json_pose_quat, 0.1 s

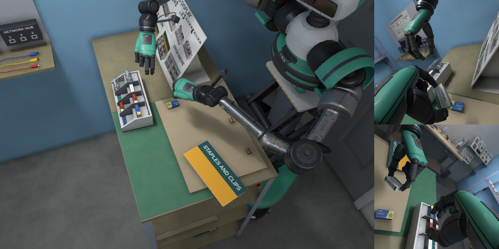R 582 -175 1069, 12 8 -99, 32 94 12, 27, tips 15 25 124, 24 68 126, 6 68 125, -10 41 66, -21 40 60. L 488 -65 1012, 2 -42 -91, -65 68 -34, 31, tips 15 -15 125, 15 -77 125, 6 -45 63, -10 -43 56, -22 -42 51. Base. Camera 756 674 1926, -21 -53 -82, -94 34 3
{"right": {"position": [0.582, -0.175, 1.069], "rotation": [0.051, 0.164, 0.984, 0.050], "gripper": 0.027, "thumb": [0.015, 0.025, 0.124], "index": [0.024, 0.068, 0.126], "middle": [0.006, 0.068, 0.125], "ring": [-0.010, 0.041, 0.066], "little": [-0.021, 0.040, 0.060]}, "left": {"position": [0.488, -0.065, 1.012], "rotation": [0.065, 0.342, -0.914, 0.208], "gripper": 0.031, "thumb": [0.015, -0.015, 0.125], "index": [0.015, -0.077, 0.125], "middle": [0.006, -0.045, 0.063], "ring": [-0.010, -0.043, 0.056], "little": [-0.022, -0.042, 0.051]}, "base": [0.000, 0.000, 0.000]}

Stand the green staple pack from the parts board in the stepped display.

{"right": {"position": [0.566, -0.164, 1.076], "rotation": [0.074, 0.094, 0.990, 0.074], "ring": [-0.010, 0.040, 0.065]}, "left": {"position": [0.494, -0.073, 1.020], "rotation": [0.102, 0.416, -0.860, 0.278], "gripper": 0.015, "thumb": [0.015, -0.028, 0.122], "index": [0.016, -0.064, 0.123]}, "base": [0.000, 0.000, -0.001]}
